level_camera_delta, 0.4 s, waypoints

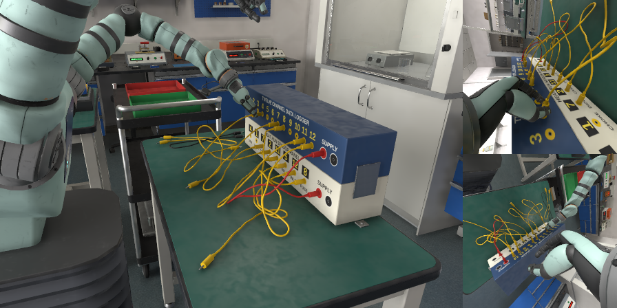R 52 6 694, 56 80 -21, -31 43 85, 9, tips 13 24 104, 13 54 105, 5 37 63. L 68 298 1021, 58 80 17, -34 5 94, 1, tips 14 -30 104, 14 -50 106, 6 -37 53. Base. Camera 458, 0 39 92, 100 1 0

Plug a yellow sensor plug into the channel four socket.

R501500500500500500501t500500500i499501500m500500500 L506502503500500500499t500484494i502516494m500500500 B500500500
